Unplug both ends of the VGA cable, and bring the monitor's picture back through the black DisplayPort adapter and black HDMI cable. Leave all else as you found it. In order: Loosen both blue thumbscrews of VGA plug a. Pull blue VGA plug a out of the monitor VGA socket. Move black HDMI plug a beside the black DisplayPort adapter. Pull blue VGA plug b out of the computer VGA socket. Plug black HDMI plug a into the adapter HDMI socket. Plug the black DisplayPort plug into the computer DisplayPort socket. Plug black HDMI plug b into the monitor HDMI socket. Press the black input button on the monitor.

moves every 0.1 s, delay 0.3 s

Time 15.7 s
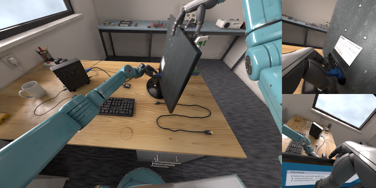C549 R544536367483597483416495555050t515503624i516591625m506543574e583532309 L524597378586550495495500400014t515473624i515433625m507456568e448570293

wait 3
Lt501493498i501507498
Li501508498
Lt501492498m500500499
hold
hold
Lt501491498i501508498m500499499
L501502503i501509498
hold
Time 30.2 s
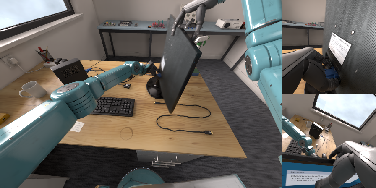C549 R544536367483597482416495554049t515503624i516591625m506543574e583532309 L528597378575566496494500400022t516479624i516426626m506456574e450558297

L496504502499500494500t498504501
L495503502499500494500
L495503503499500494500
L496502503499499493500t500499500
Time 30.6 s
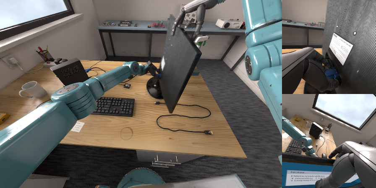C549 R544536367483597482416495554049t515503624i516591625m506543574e583532309 L527598378578562495494500400024t515481625i516426626m506456574e449561296

L495502503499499493500t501497499e495505499
Rm500500501 L494503503499500494500e495504499
L495503503500500495500e497504499
L497503502e498503499
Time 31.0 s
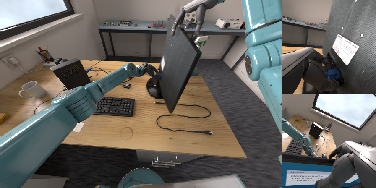C549 R544536367483597482416495554049t515503624i516591625m506543574e583532309 L525598379584554495494499400025t514482625i516426626m506456574e447564295

Le499501499
hold
hold
Lt501496500i500505500
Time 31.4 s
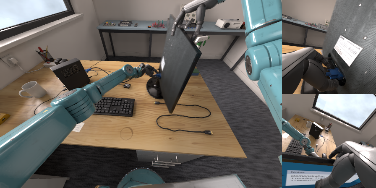C549 R544536367483597482416495554050t515503624i516591625m506544574e583532309 L524598379586550495494500400023t515480624i516426626m506456574e447565295

Rm501500502 Li500506500
Lt500496500i499506499
Lt500496500i500506500
Lt500501500i500505500
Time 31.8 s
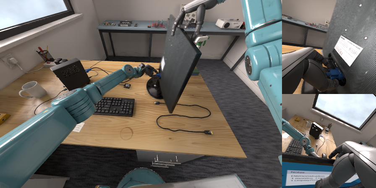C549 R544536367483597482416495554050t515503624i516591625m506544574e583532309 L524598379586550495494500400019t515477624i516430626m506456574e447565295

Lt500499500i500501500
Lt501492499i501507498m500500499
Rm500499502 Lt501487498i501512497m500500497
Lt501485497i502514496
Rm499499501 Lt501485496m500500497
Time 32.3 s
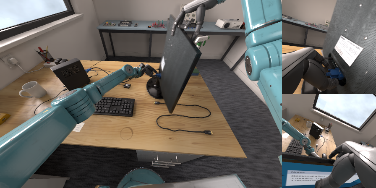C549 R544536367483597483416495554050t515503624i516591625m507544574e583532309 L524598379586550495494500400016t515476625i515434626m506456574e447565295

Li502514496m500500497
Lm500500497
Lm500500497
hold
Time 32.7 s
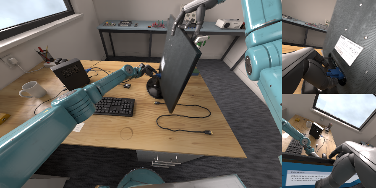C549 R544536367483597483416495554049t515503624i516591625m506543574e583532309 L524598379586550495494500400014t514474624i515436625m506456572e447565295

Lm500500497
hold
hold
Rm500500502 Lm500500497
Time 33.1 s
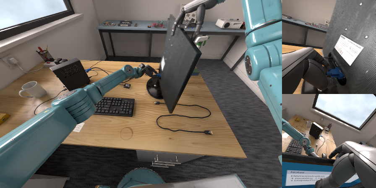C549 R544536367483597482416495554049t515503624i516591625m506543574e583532309 L524598379586550495494500400013t514474624i515436625m506455570e447565295

hold
hold
Lm500500497
hold
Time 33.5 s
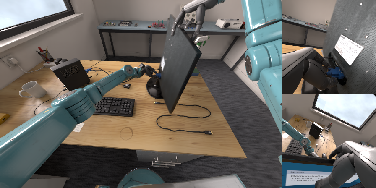C549 R544536367483597482416495554049t515503624i516591625m506543574e583532309 L524598379586550495494500400013t514474624i515436625m507454567e447565295

hold
Lt501491498i502509498m500500502
Lt500503500i500497500m500500503
Rm500501501 Lt499505500i501495500m500500504
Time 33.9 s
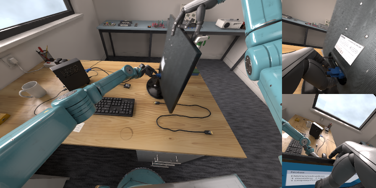C549 R544536367483597482416495554049t515503624i516591625m506543574e583532309 L524599379586551495494500400012t514473624i515437625m507454564e447565295

Lt494503500i505496500
R501518500 Lt488498500i511501500m500500503
R502518500m500500502 L501502501499500500500t485493500i514506500
Lt489492500i511508500m500500502
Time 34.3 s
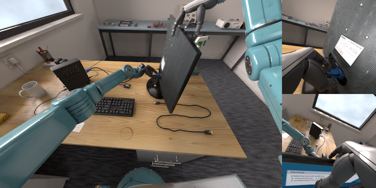C549 R544536367483597482416495555050t515503624i516591625m506544574e583532309 L524598379586550495494500400019t512477624i517432625m507454568e446565295

Rm500499502 Lt497491500i503509499
R501519501 Lt506488499i496512497
Lt511486499i492514496m500500502
Lt512493500i494511497
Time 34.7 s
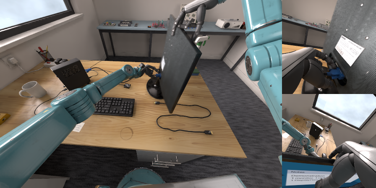C549 R544536367483597483416495554050t515503624i516591625m506544574e584532309 L524598379586550495494499400007t498469624i531440625m507455570e447565295

Lt510495499i494510496
L501502501t511495499i494509496
Rm501499502 Lt511495498i493509495
Lt512494498i493509495
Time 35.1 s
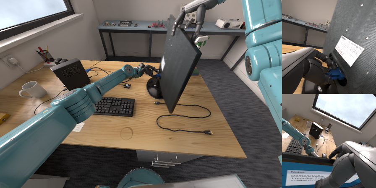C549 R544536367483597483416495554050t515503624i516591625m506544574e584532309 L524598379586550495495500400000t503464624i528443625m507455571e447565295

Lt513494498i494509496
Lt515494498i495509496
Li495509497
R502519501495501497500m500499502 Lt517493498
